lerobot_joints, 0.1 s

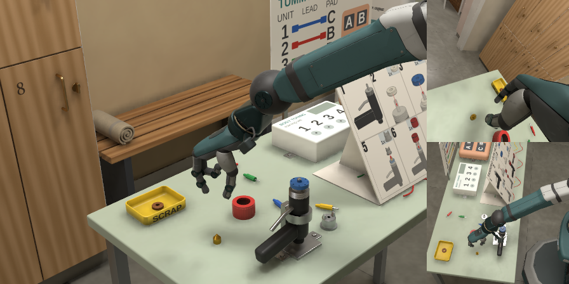R joints -27 20 100 23 0, 581 277 121, -1 0 -100, 89 45 -1, 18, tips 15 23 124, 15 68 125, 6 43 74. Torso joints 488. Camera -244 815 704, 75 -49 -44, -57 -82 -5
{"j1.pos": -26.6, "j2.pos": 20.3, "j3.pos": 100.0, "j4.pos": 23.1, "j5.pos": 0.0, "grip.pos": 18, "thumb_x.pos": 15.2, "thumb_y.pos": 23.3, "thumb_z.pos": 124.3, "index_x.pos": 15.4, "index_y.pos": 68.4, "index_z.pos": 125.2, "middle_x.pos": 6.4, "middle_y.pos": 43.2, "middle_z.pos": 73.7, "t1.pos": 488.2}

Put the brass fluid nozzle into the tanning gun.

{"j1.pos": -26.7, "j2.pos": 23.7, "j3.pos": 102.7, "j4.pos": 16.6, "j5.pos": 0.2, "grip.pos": 14, "thumb_x.pos": 15.5, "thumb_y.pos": 26.2, "thumb_z.pos": 123.7, "index_x.pos": 15.8, "index_y.pos": 64.6, "index_z.pos": 124.7, "middle_x.pos": 6.4, "middle_y.pos": 43.3, "middle_z.pos": 73.4, "t1.pos": 488.3}
